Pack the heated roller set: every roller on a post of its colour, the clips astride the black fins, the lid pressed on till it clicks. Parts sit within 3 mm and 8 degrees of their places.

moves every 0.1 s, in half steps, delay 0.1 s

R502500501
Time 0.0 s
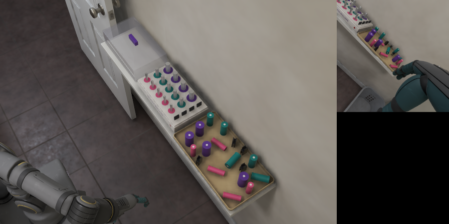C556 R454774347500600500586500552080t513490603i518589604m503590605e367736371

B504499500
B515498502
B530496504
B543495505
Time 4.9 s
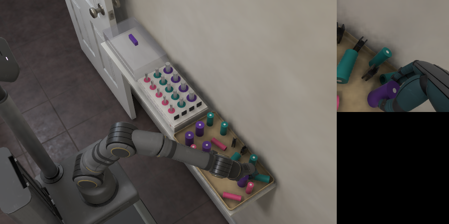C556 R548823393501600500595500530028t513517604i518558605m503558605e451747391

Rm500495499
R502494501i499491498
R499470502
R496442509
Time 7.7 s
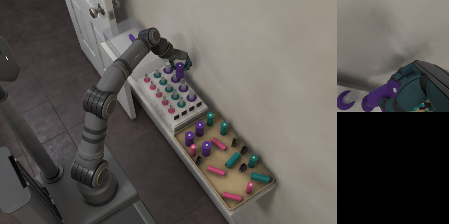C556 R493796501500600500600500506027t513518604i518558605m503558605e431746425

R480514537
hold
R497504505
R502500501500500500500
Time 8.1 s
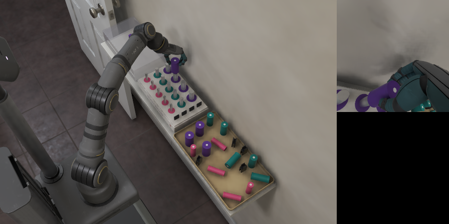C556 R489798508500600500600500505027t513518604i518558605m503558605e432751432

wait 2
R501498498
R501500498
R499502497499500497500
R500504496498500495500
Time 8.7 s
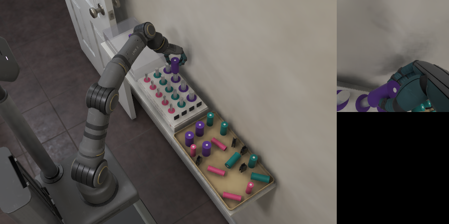C556 R490798508500600500600500505027t513518604i518558605m503558605e432751432

R500508496
R502512496
R501514498
R501516498
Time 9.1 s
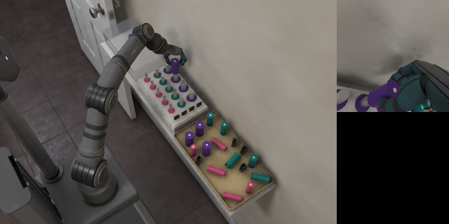C556 R489799508502600499600498505027t513518604i518558605m503558605e431751432

R501514498
R501516498
R501514498
R501516498
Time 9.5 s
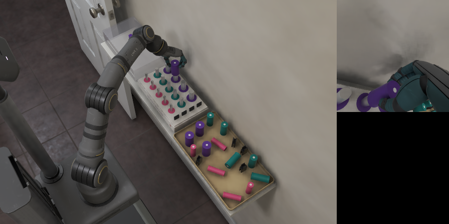C556 R489802508502600499600498505027t513518604i518558605m503558605e431751432

R501514498
R501516498
R503516499
R503516499
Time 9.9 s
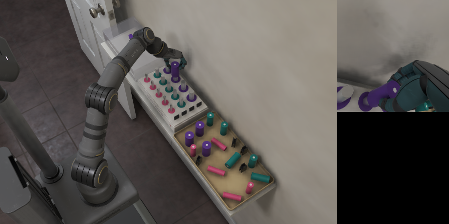C556 R489804508502600499600498505027t513518604i518558605m503558605e431751432

R503514499
R501514498
R501514498
R501516498
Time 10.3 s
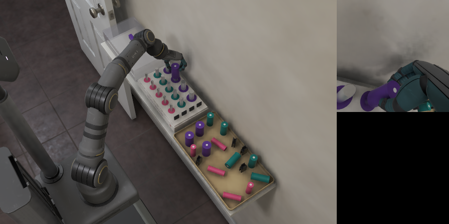C556 R490807508502600499600498505027t513518604i518558605m503558605e431751433

R501516498
R501516498m501495498
R501514498
R501514498
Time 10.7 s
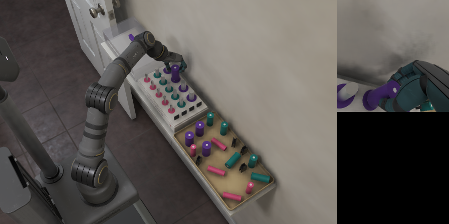C556 R489809508502600499600498505027t513518604i518558605m503558605e431751433

R501514498
R501512498
hold
hold
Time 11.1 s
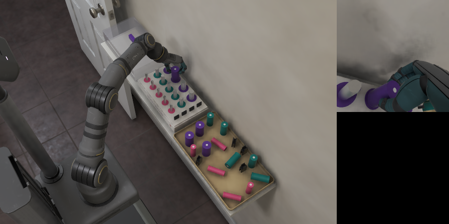C556 R489812508502600499600498505027t513518604i518558605m504558605e431752433

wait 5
R504498497
hold
hold
hold
R501498498t500508499i500495499m500497499
R501496498t500501500i500499500m500499500
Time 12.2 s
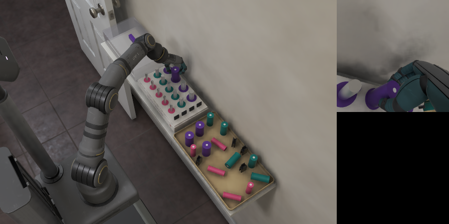C556 R490812508502600499600498505027t513518604i518558605m504558605e431752433

R499494497t500499500i500501500m500501500
R499490497t500499500i500502500m500502500
R498466499t500499500i500502500m500503500
R503440495502502501500t500498500i500502500m500503500
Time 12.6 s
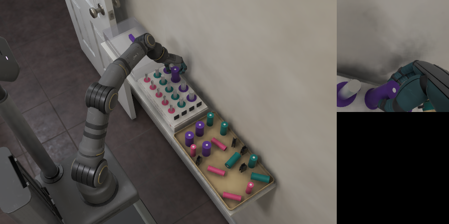C556 R489811508502600499600498505031t513516605i518560605m504560605e431752433

R516426475505508498500t500495500i500506500m500506500
R534430445511516496500t500496500
R555450415516524494500t500498500m500504500
R570470394520532494500
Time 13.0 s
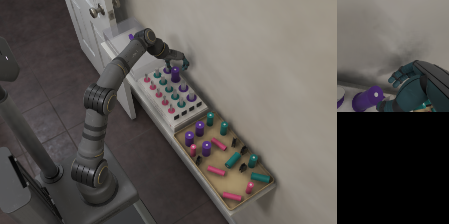C556 R492801504503600502600497500040t513512605i518565606m504565605e431749430

R578488380523536493500
R581496374526538492500
R582502373526538492500
R582504373526538492500
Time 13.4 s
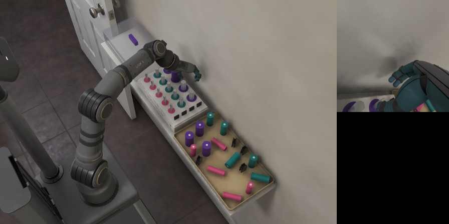C556 R504799487508599514598494481041t513512605i518566606m504566605e429743420

R582506373524538491500
R582508373524538491500
R582508373524538491500
R580510372526538492500
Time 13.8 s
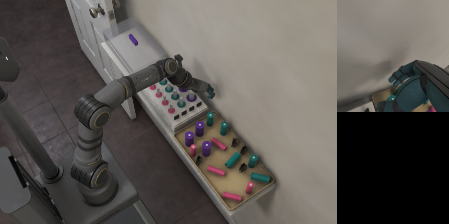C556 R517800468516596524592494461041t513512605i518566606m504566605e429740412

R580512372526538492500
R582514373526538492500
R581514374524538491500
R581516374522534490500
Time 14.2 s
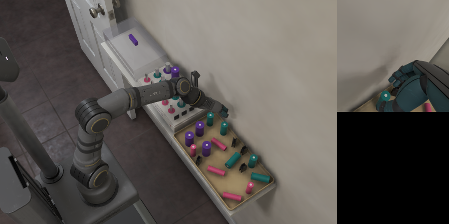C556 R528801451524591532584497445041t513512605i518566606m504566605e429739408

R581516374517526492500
R583518375
R583520375
R583524380
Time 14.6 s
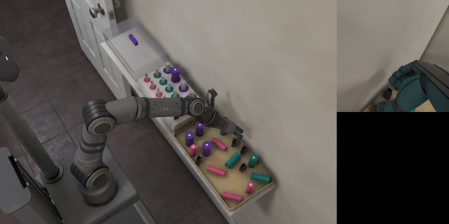C556 R542804430533587537574500433041t513512605i518566606m504566605e434740407

R578530386
R570534398
R551540424
R532542451
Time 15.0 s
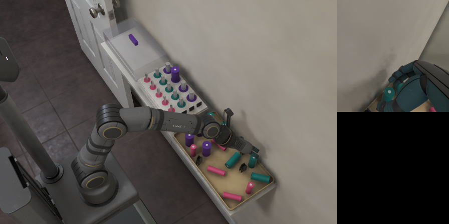C556 R553808415534587537574500432041t513512605i518566606m504566605e443743405

R516532475
R507520490
hold
hold
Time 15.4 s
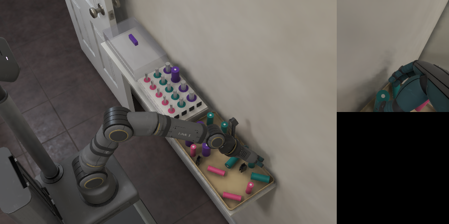C556 R557813409534587537574500432041t513512605i518566606m504566605e447745404

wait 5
R499500502
hold
hold
hold
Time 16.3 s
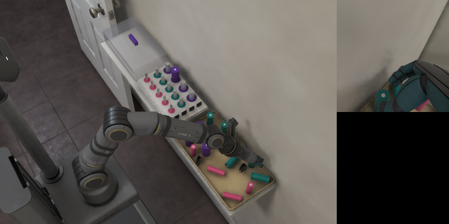C556 R557814409534587537573500432041t513512605i518566606m504566605e447745404

hold
R505520503t500506500i500495500m500495500
R509540504
R510552507t500506500i500494500m500495500
R510550507t500505500i500494500m500495500
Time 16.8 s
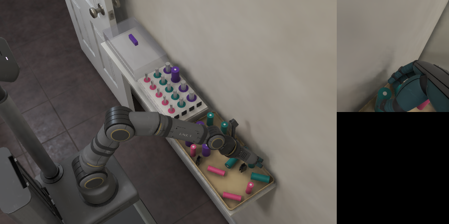C556 R558817409534587537574500432033t513517605i518562606m504562605e448746405

R507536503t500504500i500494500m500495500
Rt500504500i500494500m500495500
Rt500504500i500494500m500495500
Rt500499500i500499500m500495500
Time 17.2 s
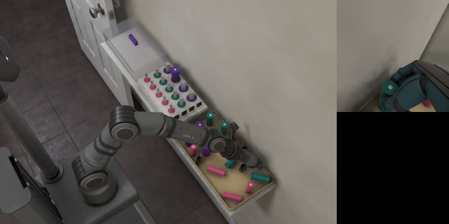C556 R559822410534587537574500432024t513520605i518556606m504557605e451749407

Rt500503499i500497499m500499499
Rt500509498i499494498m500499499
Rt500515497i499492498m500498499
Rt500511497i499494498
Ri500493498m500497499
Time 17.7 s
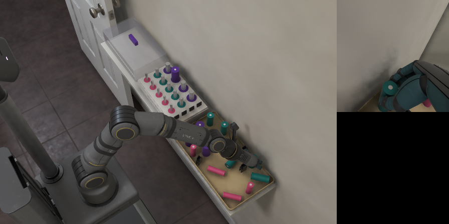C556 R559822410534587537573500432021t513522605i518555606m504556605e451749407

hold
R500496500t501510498
R500470500t501511498i499492498
R497440505
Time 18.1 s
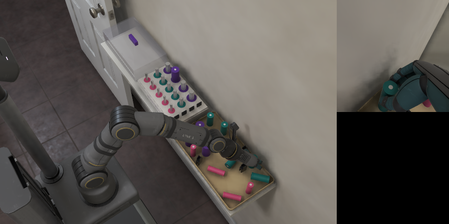C556 R559822410534587537573500432021t513522604i518554605m503555605e451749407

R481416522500492500500
R461410546499484502500t501512497
R437422572499478502500m500496499
R419438592499474502500
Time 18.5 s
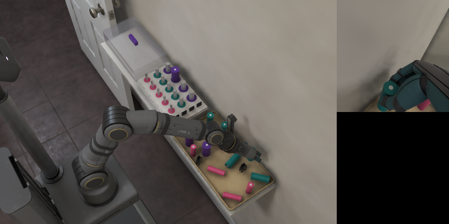C556 R555811414532587538576500435021t513522605i518554606m503555605e447745405

R410454603499472502500
R403466609499470502500t501514496i500490497
R402472611497470501500
R401476613497470501500
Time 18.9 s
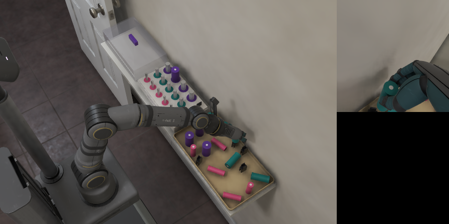C556 R541803429526587542585500447020t513522604i518554606m503555605e435740403

R401480613497470501500
R402482611499470502500
R401486613499470502500
R401486613499470502500
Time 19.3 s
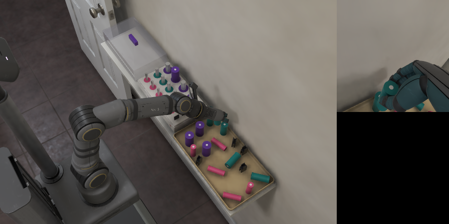C556 R526800447519588544592499461020t513522604i518554606m503555605e426737400

R401488613499470502500
R401488613499470502500
R401490613499470502500
R401492613497470501500
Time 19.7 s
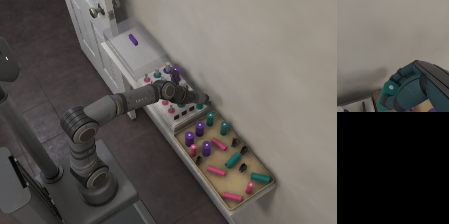C556 R512799462513588546597500474020t513522604i518554606m503555605e421736399

R401494613497470501500
R404496612497470501500
R408500607499470502500
R414504599499472502500
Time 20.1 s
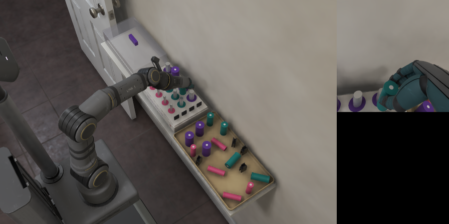C556 R495797481504589546600500492020t513522604i518554606m503555605e420736400

R430510578499478502500
R450516556500484500500
R472514531
hold
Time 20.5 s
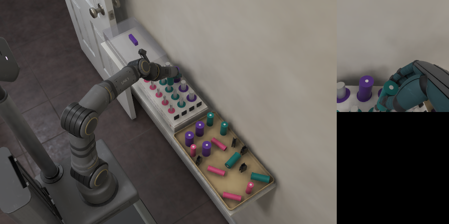C556 R484799493499589545600500503020t513522604i518554606m503555605e420737403

hold
hold
R503500499
hold
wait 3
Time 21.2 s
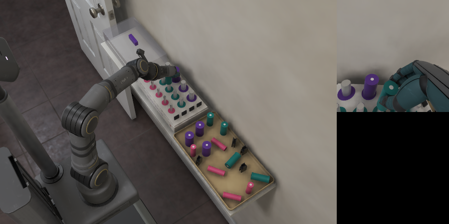C556 R483800494498589546600500504020t513522604i518554606m503555605e421737404

R504498497
hold
hold
R503500499
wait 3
R500500500498500499500
R497504501497500496500
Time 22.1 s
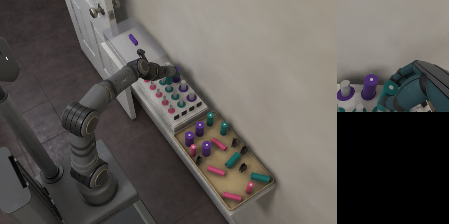C556 R483800494498589546600500504020t513522604i518554606m503555605e421737404

R497508501
R498512499t500513497m501495498
R500514500500500500500
R501516498
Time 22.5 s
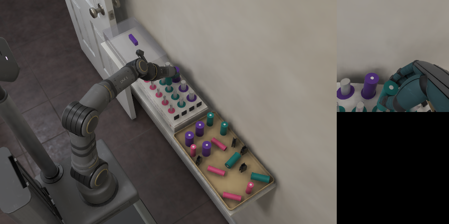C556 R482801494500590544600498504020t513522604i518554606m504555605e421737404

R503516499
R503516499
R503516499
R501516498
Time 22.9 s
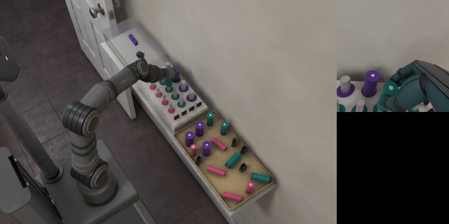C556 R482804494499589545600499504020t512522605i518554605m504555605e421737405

R500516500
R500516500
R502516501
R503516499t502514496i499491497
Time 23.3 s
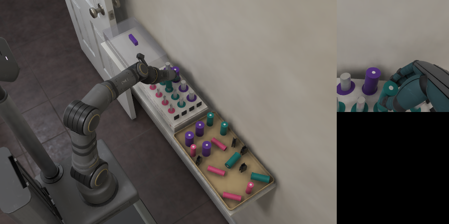C556 R482806494499589545600499504020t512522605i518554605m504555605e422737406

R503516499
R501514498
R501514498
R501514498
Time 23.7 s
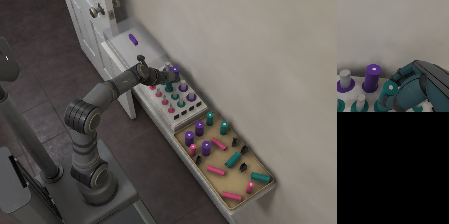C556 R482809494499589545600499504020t513522604i518554605m504555605e422737406

R501516498
R503516499
hold
hold
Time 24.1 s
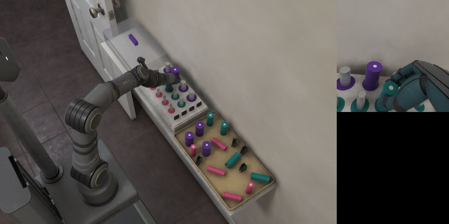C556 R482811494499589545600499504020t513522604i518554605m504555605e423738407

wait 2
Rt501511497i499493498m500497499
R500498500t500504499i500497499m500499499
R500496500t500499500i500501500m500501500
R498490499t500499500i500501500m500501500
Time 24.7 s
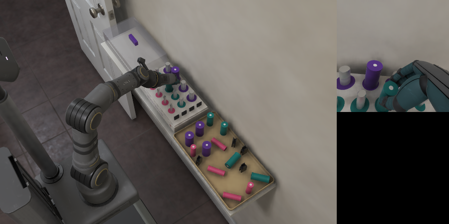C556 R482812494499589545600499504020t513521604i518554605m504555605e423738407

R498466499t500499500i500502500m500502500
R503444493500502500500t500498500i500502500m500502500
R524438467499512502500t500495500i500506500m500505500
R548450434497522501500i500506500m500505500
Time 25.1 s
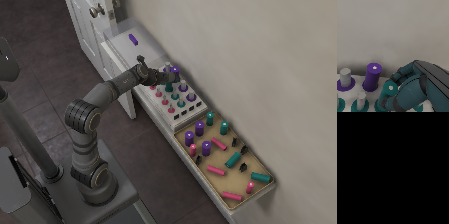C556 R482808494499590545600499504025t513519605i518557606m504558605e422737406

R570470407496532503500t500498500
R582486391496538503500
R587496384496540503500
R587504380496540503500
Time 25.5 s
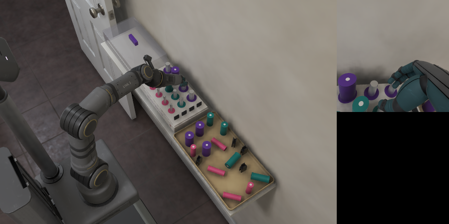C556 R491802483505590543600500491034t512516605i518562606m504562605e420736401

R589506381496540503500
R589508381496540503500
R588510382496540503500
R588512382495540502500
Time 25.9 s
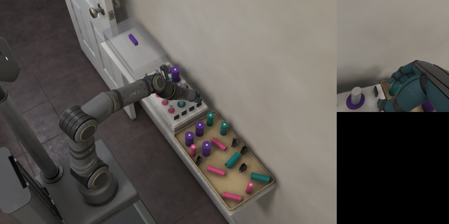C556 R503802467511591541596501472034t513516605i518563606m504563605e420736399

R588512382495542502500
R588514382495542502500
R588516382496542503500
R588518382496540503500
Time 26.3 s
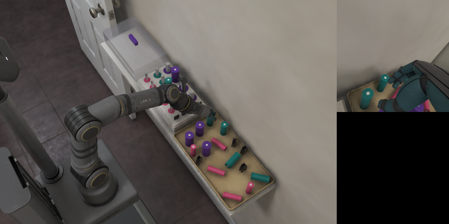C556 R518804447519592535587501450034t513516605i518563606m504563605e424737400

R588520382496540503500
R588524382495540502500
R587528384496540500500
R585532385496540500500
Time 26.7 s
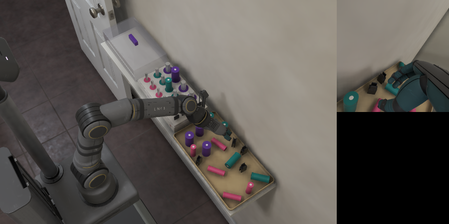C556 R532807429524593528574502433034t513516605i518563606m504563605e431739403

R579538393496538500500e574532512
R572542403496536503500e575536511
R557546425497530501500
R540544448497524501500
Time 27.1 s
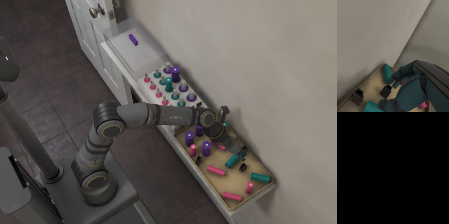C556 R543812414528594522561501420034t513516605i518563606m504563605e442743406

R523532471
hold
hold
hold
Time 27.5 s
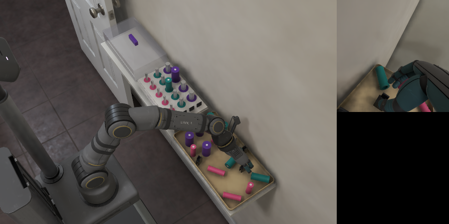C556 R550819406529594517550500413034t513516605i518563606m504563605e448747408

hold
R500500500
hold
R497500501
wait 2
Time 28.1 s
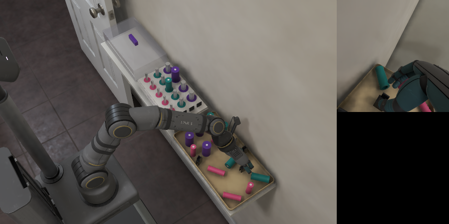C556 R550819406530594517550500413034t513516605i518563606m504563605e449747408

R500500500
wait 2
R501522498t500506500i500494500m500495500
R501542498502500501500
R501554498t500506500i500494500m500495500
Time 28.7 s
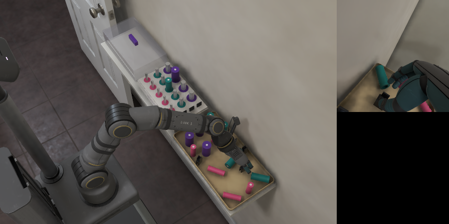C556 R550820406530594517550500413029t513519605i518560606m504560605e449747408

R503552499t500505500i500494500m500495500
R501536498t500504500i500494500m500495500
R500520500t500504500i500494500m500495500
Rt500504500i500494500m500495500
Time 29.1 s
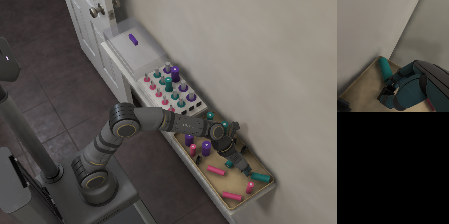C556 R550828405529594517550500413016t513524605i518553606m504554605e451749409

Rt500505500i500494500m500495500
Rt500500499i500498499m500495500
Rt500502500i499497499m500499500
Rt501508498i499494498m500499499
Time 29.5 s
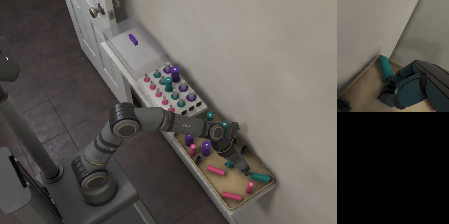C556 R550828405529594517550501413012t513525605i518549606m504550606e451749410

Rt501514496i499491497m500498498
Rt501516495i499490496m500497498
Rm500496498
Ri499489496
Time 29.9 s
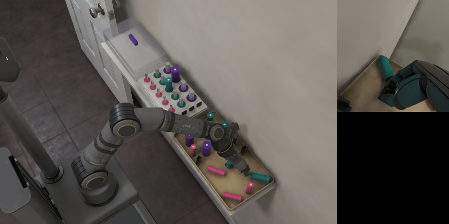C556 R550828405529594518550501413009t512527605i517548606m504550605e451749410

hold
R500496500t502515495
R500472500
R496444505498500499500
R473424525
